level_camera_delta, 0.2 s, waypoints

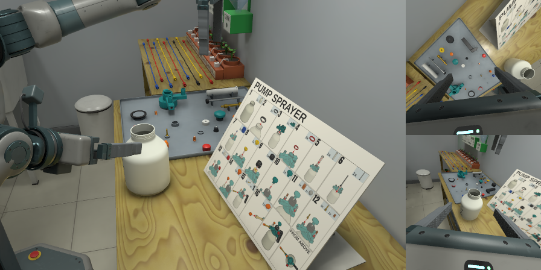R -202 384 606, 33 48 81, 94 -8 -33, 128. L 22 274 975, 0 100 0, -29 0 -96, 128. Base. Camera 593, 0 51 86, 100 0 0

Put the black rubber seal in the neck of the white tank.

R511549536510504505500 L500500500500500500500 B500500500
